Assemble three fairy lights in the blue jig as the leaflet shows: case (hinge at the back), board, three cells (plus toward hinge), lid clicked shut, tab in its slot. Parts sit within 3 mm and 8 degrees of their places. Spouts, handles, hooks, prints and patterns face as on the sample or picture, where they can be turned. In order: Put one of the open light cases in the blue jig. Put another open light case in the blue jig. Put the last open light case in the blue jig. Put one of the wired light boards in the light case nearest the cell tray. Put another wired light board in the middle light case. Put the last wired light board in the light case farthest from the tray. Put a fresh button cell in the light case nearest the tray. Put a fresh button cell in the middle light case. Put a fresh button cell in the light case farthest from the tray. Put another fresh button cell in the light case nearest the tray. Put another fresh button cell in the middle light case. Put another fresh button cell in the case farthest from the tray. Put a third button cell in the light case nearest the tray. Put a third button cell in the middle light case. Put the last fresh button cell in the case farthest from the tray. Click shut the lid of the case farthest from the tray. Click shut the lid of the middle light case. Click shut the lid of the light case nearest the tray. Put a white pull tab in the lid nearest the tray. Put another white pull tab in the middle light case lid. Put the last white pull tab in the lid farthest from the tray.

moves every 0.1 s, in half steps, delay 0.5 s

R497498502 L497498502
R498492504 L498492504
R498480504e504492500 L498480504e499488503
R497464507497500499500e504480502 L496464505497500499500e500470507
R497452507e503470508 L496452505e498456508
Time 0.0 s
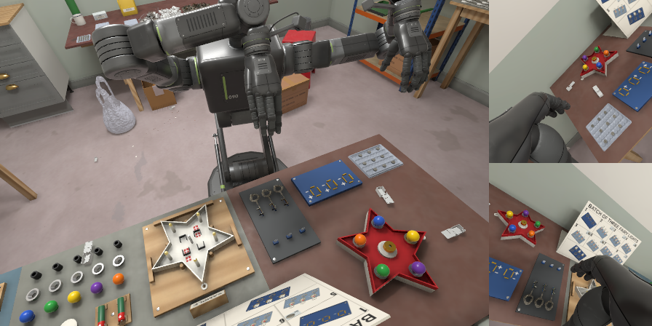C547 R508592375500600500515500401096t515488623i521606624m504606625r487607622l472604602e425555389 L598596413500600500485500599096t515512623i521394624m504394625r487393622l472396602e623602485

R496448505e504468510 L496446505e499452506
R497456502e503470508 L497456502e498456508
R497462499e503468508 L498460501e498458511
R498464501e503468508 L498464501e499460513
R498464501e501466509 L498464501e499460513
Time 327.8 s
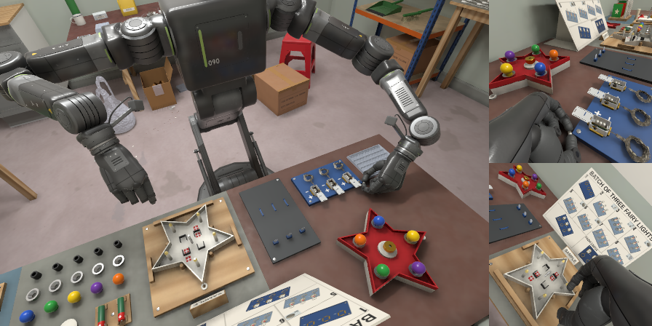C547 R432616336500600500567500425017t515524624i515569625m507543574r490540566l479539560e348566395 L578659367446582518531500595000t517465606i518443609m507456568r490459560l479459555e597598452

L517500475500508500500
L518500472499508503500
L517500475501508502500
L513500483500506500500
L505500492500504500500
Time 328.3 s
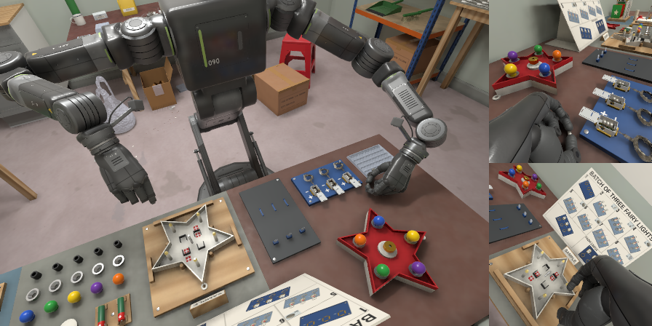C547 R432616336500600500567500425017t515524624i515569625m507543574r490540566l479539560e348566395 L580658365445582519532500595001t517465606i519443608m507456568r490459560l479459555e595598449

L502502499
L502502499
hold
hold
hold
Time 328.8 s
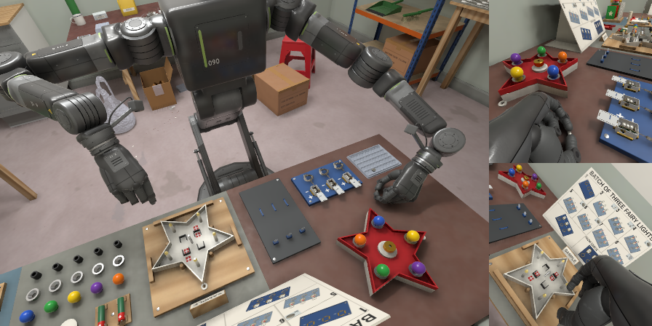C547 R432616336500600500567500425017t515524624i515569625m507543574r490540566l479539560e348566395 L585659358446581523539500592001t517465606i519443608m507456568r490459560l479459555e588598434

Lt500498499i500502499
Lt501500500i500501500
Lt500501500i500499500
Lt500502500i500498500
Lt500503500i500497500
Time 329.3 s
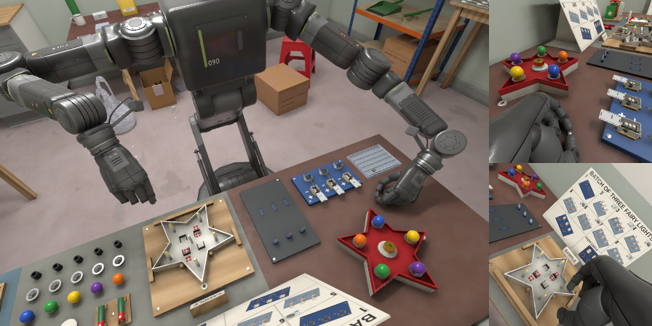C547 R432616336500600500567500425017t515524624i515569625m507543574r490540566l479539560e348566395 L585659358446581523539500592000t517465606i519443608m507456568r490459560l479459555e587598431

Lt500502500
Lt500500501i500498500m500500503r500500502l500500502
L499496503t500499500
L501492502500498500500t500499500
L501488502500496500500m500500501r500500502l500501501
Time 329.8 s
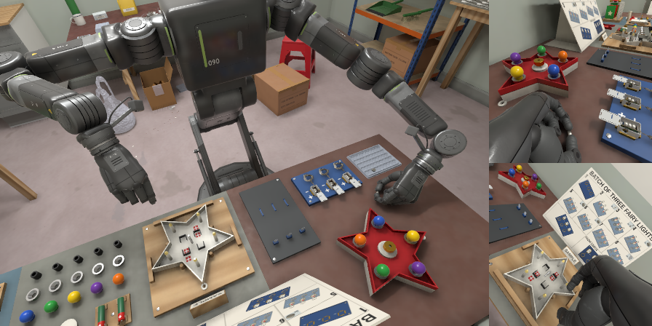C547 R432616336500600500567500425017t515524624i515569625m507543574r490540566l479539560e348566395 L585659358446581523539500592003t517466606i519442608m507456568r490459560l479459555e587598431

L501488502499490498500i499500499m500501502r500500502l500501502
L502490506498480497500m500501503l501501502
L503492508498472497500r500500502l501501502
L503494508498466497500e536494572
L502496506500462496500
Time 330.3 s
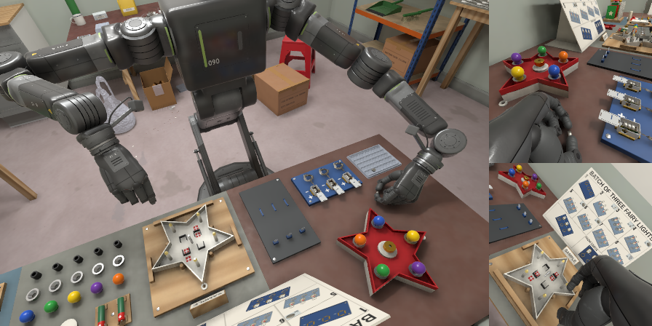C547 R432616336500600500567500425017t515524624i515569625m507543574r490540566l479539560e348566395 L585659358446581523538500592004t517467606i519440608m507456571r490459562l478459556e587598432

L502496506500460496500r500501501l500500501
L502496506500462496500
L502496506500462496500
L502498506500462496500
L502496506500462496500
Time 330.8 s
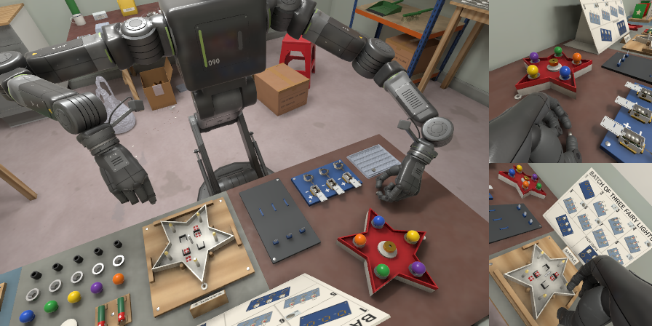C547 R432616336500600500567500425017t515524624i515569625m507543574r490540566l479539560e348566395 L586657359445583509516500599004t517467606i518439608m507457574r490459565l479461559e595598446

L500496504501462497500
L499496506502462496500
L499496506502464496500
L500496504501464497500e501502516
L499498503502462496500
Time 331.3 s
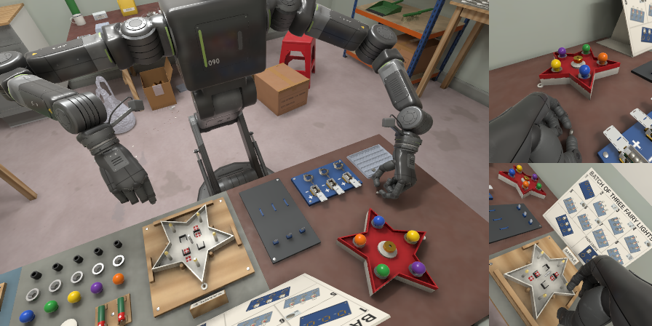C547 R432616336500600500567500425017t515524624i515569625m507543574r490540566l479539560e348566395 L586657359448585492484500599004t517467606i518439608m507457574r490460566l479461560e601593461

L502498503502460496500
L502496503502460496500
L502496503502460496500
L501496502502460496500
L501496502502460496500
